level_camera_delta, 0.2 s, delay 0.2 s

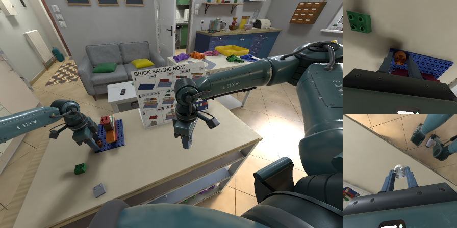R 61 377 285, 10 99 -5, -40 0 -91, 29. L -341 467 343, 11 99 3, -35 1 94, 39. Base. Head -23 40. Camera 506, 0 64 76, 100 0 0

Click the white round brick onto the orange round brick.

R500499500500500500471 L500493500500500500501 B500500500
